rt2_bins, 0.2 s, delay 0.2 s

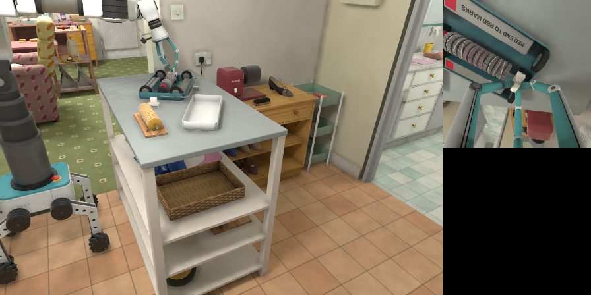R 716 -15 851, 27 -17 -95, 53 85 0, 8, tips 0 -14 198, 6 7 197, -5 7 196. Base. Camera 220 -1461 1245, 42 77 -49, 88 -47 2

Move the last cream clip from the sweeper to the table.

0 128 128 159 128 128 128 203 128 127 129 129 126 128 127 126 129 128 128 128
